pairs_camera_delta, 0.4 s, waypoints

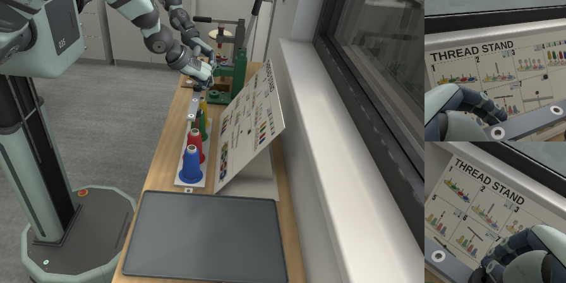R -35 -165 876, -2 48 88, 100 8 -2, 0, tips 17 47 97, 19 50 105, 5 48 105, -9 37 47. L -33 -234 992, -10 99 -12, -99 -10 1, 22, tips 13 -22 104, 20 -57 105, 6 -57 105, -8 -34 55. Base. Camera 1430, 7 -78 -62

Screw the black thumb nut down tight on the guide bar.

R: position x=-2 y=-1 z=-1 rotation rx=+0.0 ry=-0.1 rz=+0.0 thumb thumb_x=+0 thumb_y=+14 thumb_z=-9 index index_x=-3 index_y=-20 index_z=-9 middle middle_x=-1 middle_y=-18 middle_z=-11 ring ring_x=+0 ring_y=+0 ring_z=+0 | L: position x=-2 y=-1 z=-1 rotation rx=+0.0 ry=+0.0 rz=-0.1 grip=-1 thumb thumb_x=+0 thumb_y=+0 thumb_z=+0 index index_x=+0 index_y=+0 index_z=+0 middle middle_x=+0 middle_y=+0 middle_z=+0 ring ring_x=+0 ring_y=+0 ring_z=+0 | base forward=+0 left=+0 turn_left=+0.0
